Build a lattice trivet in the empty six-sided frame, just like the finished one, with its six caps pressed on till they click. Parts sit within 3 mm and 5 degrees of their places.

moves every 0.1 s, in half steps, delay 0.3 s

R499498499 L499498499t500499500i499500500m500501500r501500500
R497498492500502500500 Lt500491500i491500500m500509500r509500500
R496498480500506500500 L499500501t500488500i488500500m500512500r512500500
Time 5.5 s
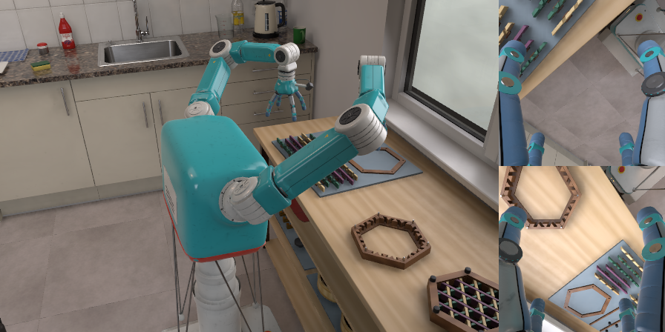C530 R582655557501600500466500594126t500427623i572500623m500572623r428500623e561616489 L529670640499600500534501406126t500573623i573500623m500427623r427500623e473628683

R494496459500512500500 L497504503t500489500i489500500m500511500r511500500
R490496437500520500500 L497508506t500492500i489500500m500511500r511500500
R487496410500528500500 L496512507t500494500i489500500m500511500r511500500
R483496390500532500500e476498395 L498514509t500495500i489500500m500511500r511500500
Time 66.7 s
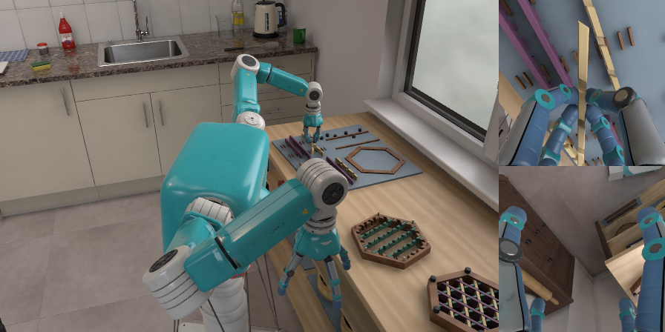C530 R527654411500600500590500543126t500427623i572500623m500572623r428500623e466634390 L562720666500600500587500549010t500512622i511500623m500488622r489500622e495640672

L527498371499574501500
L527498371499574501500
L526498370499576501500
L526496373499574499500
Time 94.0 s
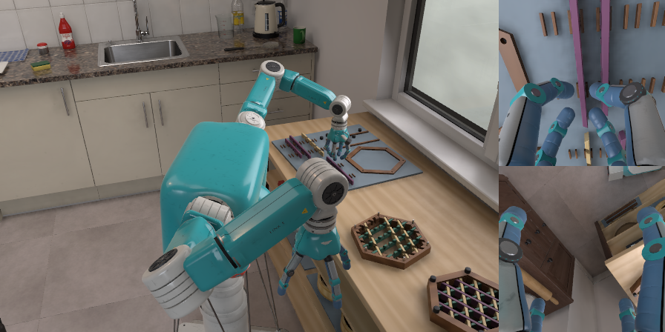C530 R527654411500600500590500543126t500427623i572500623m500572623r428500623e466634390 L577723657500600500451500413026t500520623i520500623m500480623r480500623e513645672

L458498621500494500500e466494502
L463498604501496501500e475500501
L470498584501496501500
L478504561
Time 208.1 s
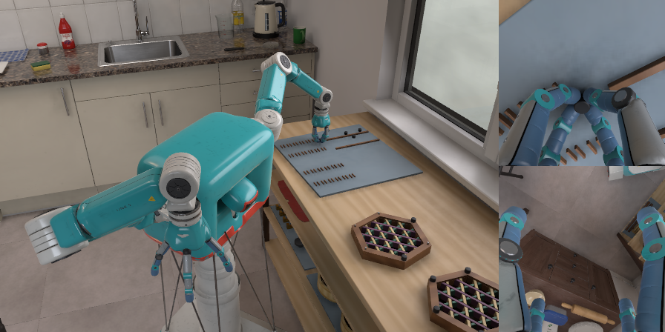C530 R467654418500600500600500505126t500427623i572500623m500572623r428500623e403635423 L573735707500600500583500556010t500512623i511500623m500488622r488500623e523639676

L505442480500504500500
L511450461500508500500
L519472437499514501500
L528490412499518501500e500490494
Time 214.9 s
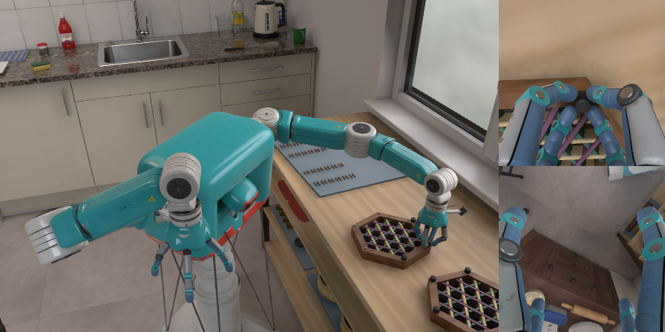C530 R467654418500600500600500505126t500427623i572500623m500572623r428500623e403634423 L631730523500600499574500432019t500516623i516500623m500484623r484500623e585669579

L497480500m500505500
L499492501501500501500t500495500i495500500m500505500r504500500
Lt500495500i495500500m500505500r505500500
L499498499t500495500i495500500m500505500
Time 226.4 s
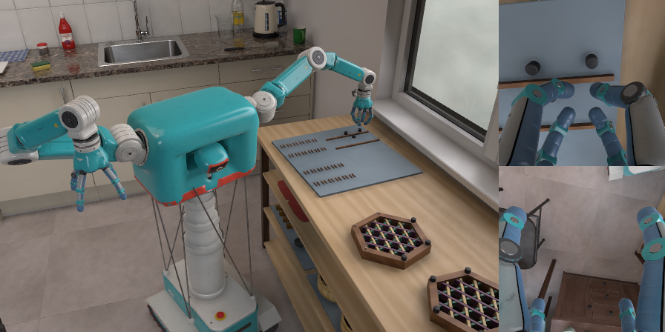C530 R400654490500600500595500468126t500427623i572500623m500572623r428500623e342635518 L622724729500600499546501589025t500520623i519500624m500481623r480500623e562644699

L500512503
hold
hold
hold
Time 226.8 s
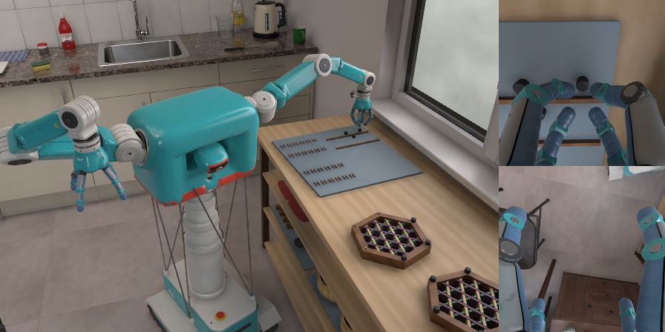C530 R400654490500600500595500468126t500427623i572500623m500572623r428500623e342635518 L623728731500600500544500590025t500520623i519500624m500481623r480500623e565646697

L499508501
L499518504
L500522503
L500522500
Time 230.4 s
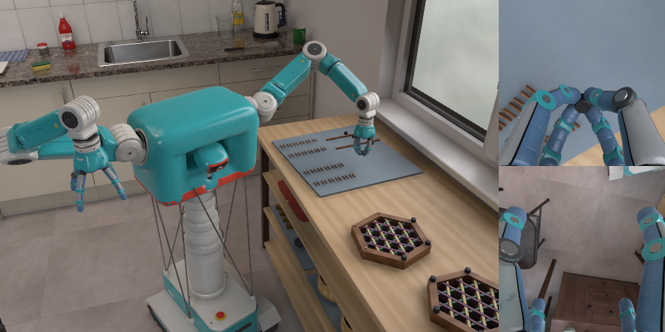C530 R400654490500600500595500468126t500427623i572500623m500572623r428500623e342634518 L606722642500600500596500528010t500512623i511500623m500489623r488500623e565639694

L475498370499536501500
L475498372500536500500
L475498370499534499500m499512494r514501493e544546397
L475498370499534499500
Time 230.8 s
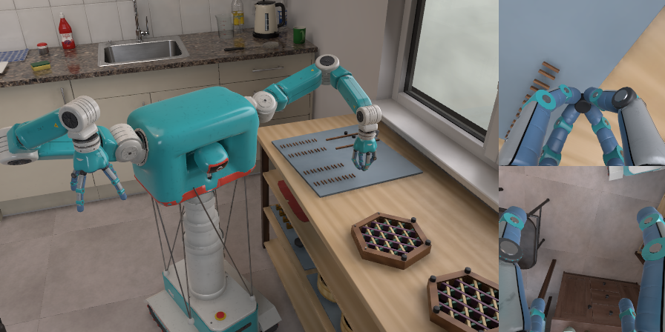C530 R400654490500600500595500468126t500427623i572500623m500572623r428500623e342635518 L601722617500600500600500505010t500512623i511500623m500489623r488500623e578651680

L473496368499536499500
L474498371500534500500
L474498371500534500500
L474498371499534499500
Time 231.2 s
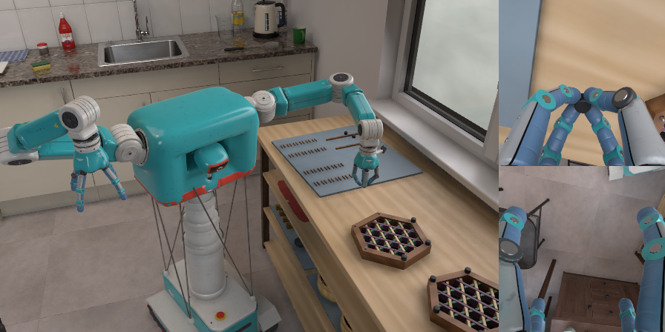C530 R400654490500600500595500468126t500427623i572500623m500572623r428500623e342635518 L596722588500600500598500479010t500512623i511500623m500489623r487500623e586661656

L474496371499534499500
L474496374499534499500
L474498371499536499500
L475498375499534499500
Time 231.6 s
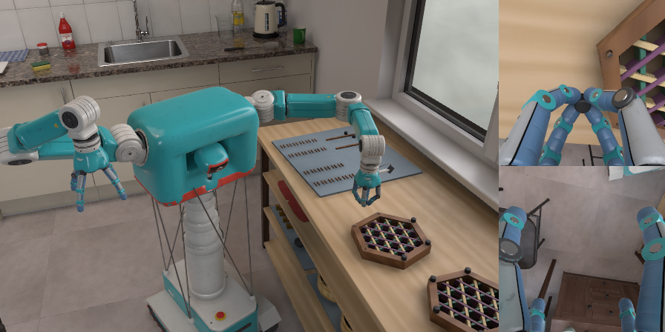C530 R400654490500600500595500468126t500427623i572500623m500572623r428500623e342635518 L589722556500600500587500451010t500512623i511500623m500489623r487500623e584667628

L479498389499530499500
L481498410499524499500
L488498438499516499500
L492498464499510499500
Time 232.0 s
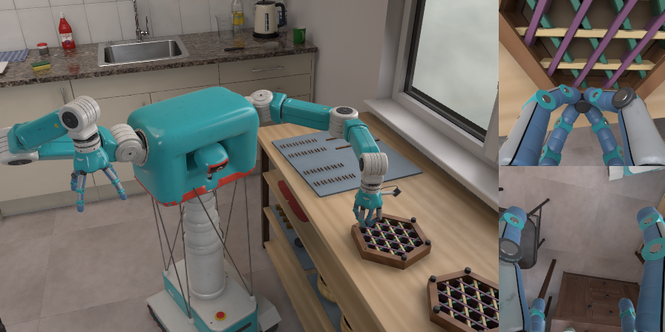C530 R400654490500600500595500468126t500427623i572500623m500572623r428500623e342635518 L584722529500600500572500431010t500512623i511500623m500489623r487500623e571668600

L498500485
L500500494
hold
hold
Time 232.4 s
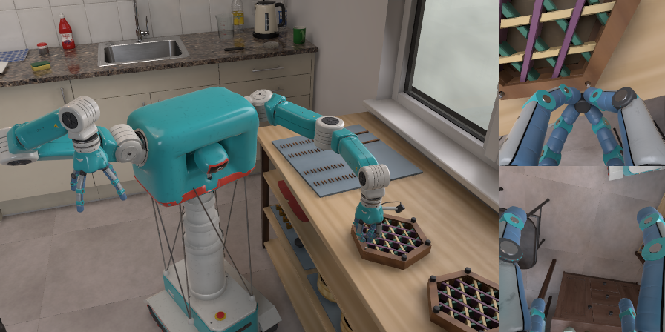C530 R400654490500600500595500468126t500427623i572500623m500572623r428500623e342635518 L582723519500600500566500425010t500512623i511500623m500489623r487500623e560668588

L500498503i486501492m499512493r514501492
Li486501492m499512493r514501492
Li486501492m499512493r514501492
L500500500i486501492m499512494r514501493
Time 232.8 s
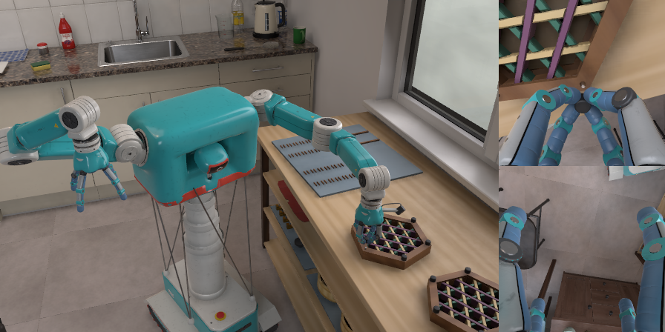C530 R400654490500600500595500468126t500427623i572500623m500572623r428500623e342635518 L582723519500600500566500425010t500512623i511500623m500489623r487500623e560668588

L503510500i486501492m499512494r514501493
L503520500i486501492m499512494r514501493
L501520501i487501492m499512494r514501493
L501512501i487501492m499512494r514501493
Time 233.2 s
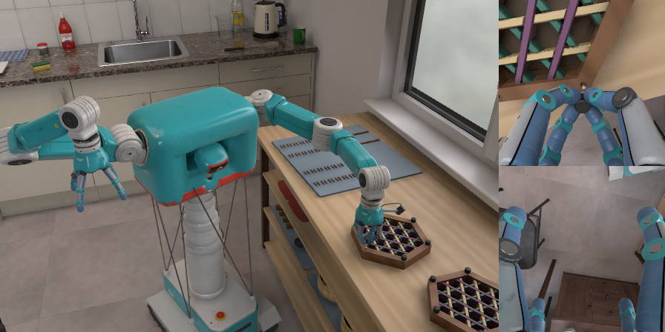C530 R400654490500600500595500468126t500427623i572500623m500572623r428500623e342635518 L582723519500600500566500425010t500512623i511500623m500489623r488500623e559668588

L500506500i487501493m498512494r514501493
L499504501i487501493m498512494r514501493
L499504501i487501493m498512494r514501493
L499504501i486501493m498512494r514501493
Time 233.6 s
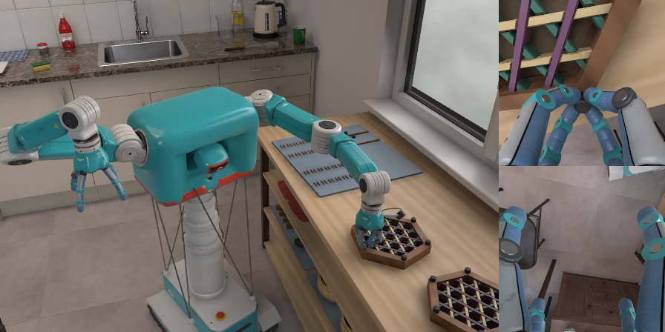C530 R400654490500600500595500468126t500427623i572500623m500572623r428500623e342635518 L583728519500600500566500425010t500512623i511500623m500488623r487500623e558670587

L499504501i486501493m498512494r514501493
L499506501i486501493m498512494r514501493
Li486501493m498512494r514501493
Li487501493m498512494r514501493
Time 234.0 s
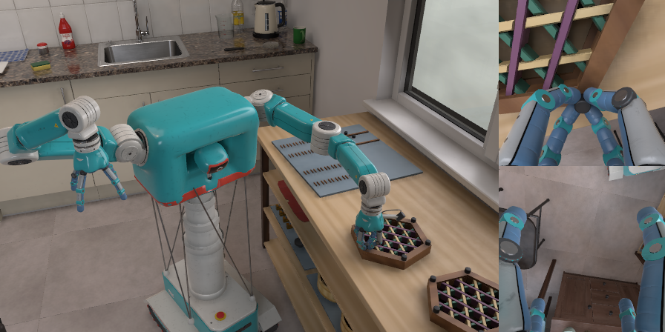C530 R400654490500600500595500468126t500427623i572500623m500572623r428500623e342635518 L583729519500600500566500425010t500512623i511500623m500488623r488500623e558671587

Li487501492m498512493r514501492
Li487501492m498512493r514501492
Lt500494497i490501495m499509496r511501495
Lt500498499i497500499m500503499r504500499
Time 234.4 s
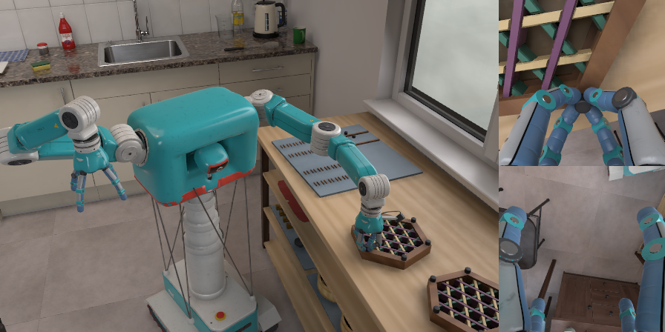C530 R400654490500600500595500468126t500427623i572500623m500572623r428500623e342635518 L583730519500600500566500425010t500512623i511500623m500489623r487500623e558671587

Lt500501500i501500500m500499500r499500500
Lt500502500i502500500m500498500r498500500
Lt500503500i503500500m500497500r497500500
Lt500504500i504500500m500496500r497500500
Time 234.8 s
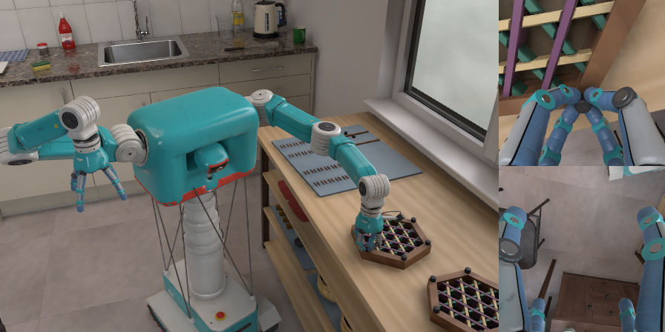C530 R400654490500600500595500468126t500427623i572500623m500572623r428500623e342635518 L583730519500600500566500425012t500513623i512500624m500488623r486500624e558671587

Lt500503500r497500500
Lt500501500i504500500
L500494500m500498500
L497484500r500500499
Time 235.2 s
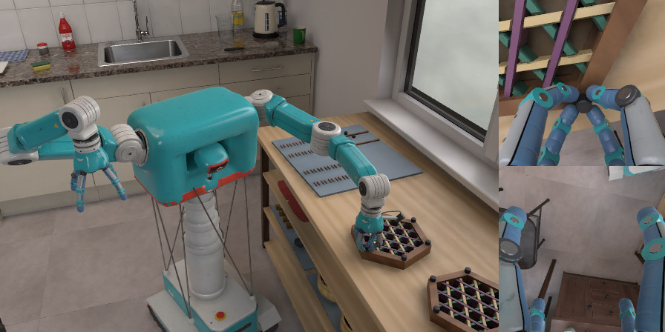C530 R400654490500600500595500468126t500427623i572500623m500572623r428500623e342635518 L583730519500600500566500425020t500517623i515500623m500484623r483500624e558671587

L496472499t500496500i495500500m500504500r506500499
L497476500t500495500m500505500
L500486500t500495500i494500500m500505500
Lt500495500i494500500m500506500r505500500
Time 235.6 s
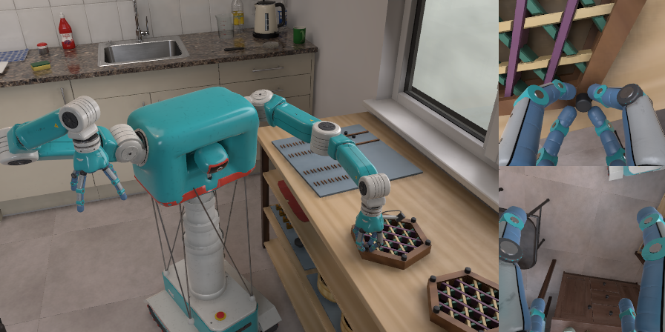C530 R400654490500600500595500468126t500427623i572500623m500572623r428500623e342635518 L583728519500600500566500425021t500517623i518500623m500483623r482500623e558670587

Lt500495500i494500500m500505500r505500500
L499498501t500495500i494500500m500506500r505500500
L499500501t500495500i493500499m500506499r505500500
L499504501t500495500m500506500r505500500
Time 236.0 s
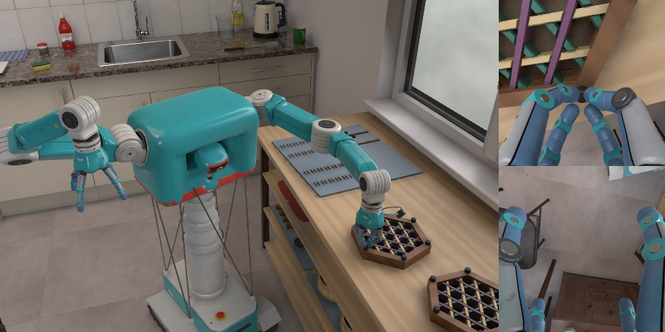C530 R400654490500600500595500468126t500427623i572500623m500572623r428500623e342635518 L583726518500600500566500425007t500510623i510500624m500489624r489500623e558669587

L499508501t500495499m500506499r506500499
L499510501t500495497i492500496m500507496r507500496
L499514501t500493495i487500493m500511493r511500493
hold
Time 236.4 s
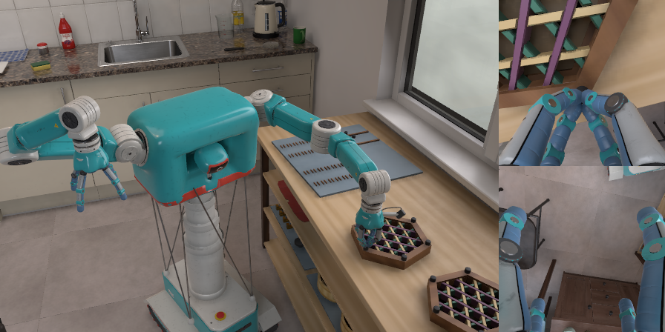C530 R400654490500600500595500468126t500427623i572500623m500572623r428500623e342635518 L583726519500600500566500425001t500507624i508500625m500492625r491500625e558670587

L499512501r511500494
hold
Lt500493496m500512493r512500493
Li486500492
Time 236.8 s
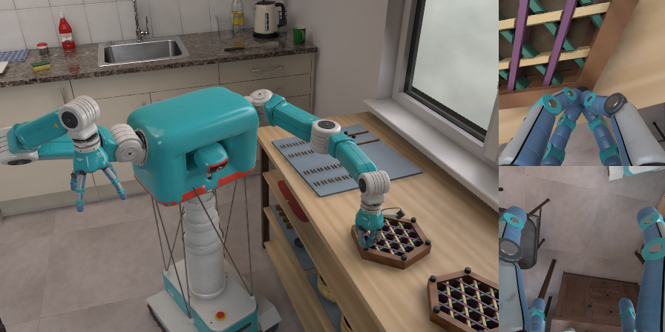C530 R399654490500600500595500468126t500427623i572500623m500572623r428500623e342635518 L583727519500600499566499425000t500506623i508500625m500492624r491500624e558670587

L499502501t500498497i492500494m500507495r507500495
L500490503t500507499i503500497m500497498r497500498
L500480508t500512500i510500498m500489499r490500499
L501472520500496500500t500511501i512500500
L504480544500490500500i509500501m500491501
L509492568500484500500r496500501
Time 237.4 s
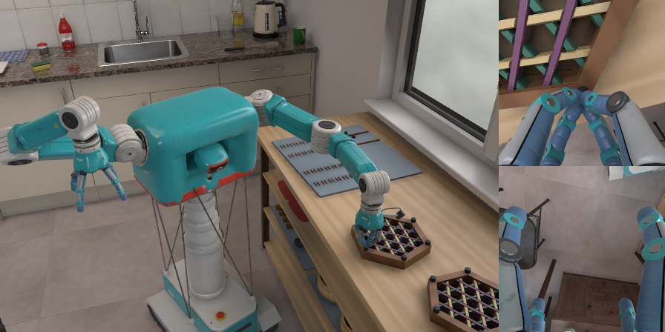C530 R400654490500600500595500468126t500427623i572500623m500572623r428500623e342635518 L583726519500600500566500425004t500509622i509500623m500492622r491500622e560669588

L512498594500478500500
L510496611500476503500
L509496624500474503500
L512498627501472501500
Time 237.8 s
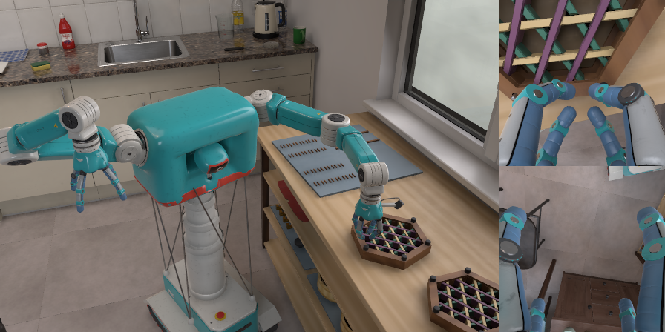C530 R400654490500600500595500468126t500427623i572500623m500572623r428500623e342635518 L585723533501600500574499433024t500519623i519500623m500481623r482500623e574668605

L514498631501470501500
L514496631501470501500
L512496630500470500500
L512498630500470500500
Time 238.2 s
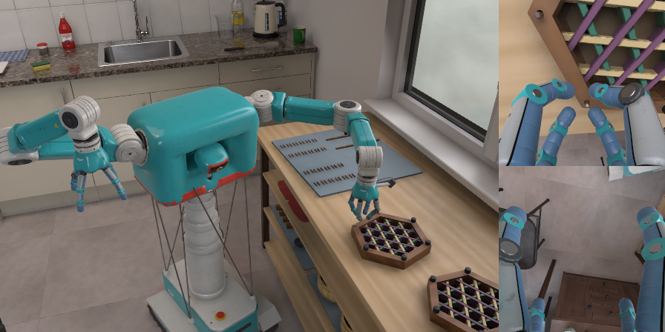C530 R400654490500600500595500468126t500427623i572500623m500572623r428500623e342635518 L587723557501600500585499448024t500519623i519500623m500481623r481500623e585666633

L514498631500470503500
L514498631500470503500
L514498631501470501500
L514498631501470501500
